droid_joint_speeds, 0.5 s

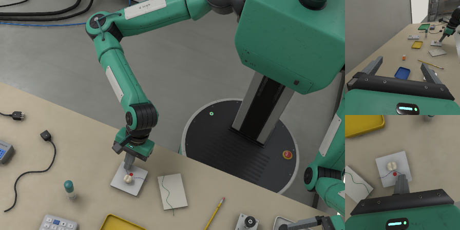R joints 53 50 -62 112 -128 85 51, 589 -255 829, 33 0 -94, 7 -100 3, 0. L joints 28 5 24 114 63 -98 119, 615 269 1017, 61 -74 -29, -79 -51 -35, 110. Torso joints 590. Camera 1053 58 2040, -49 -20 -85, -51 86 9

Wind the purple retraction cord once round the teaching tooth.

[0.00, 0.00, 0.00, 0.01, -0.02, -0.01, 0.01, 0.80, 0.00, 0.00, 0.00, 0.00, 0.00, 0.00, 0.00, 0.00, 0.000]
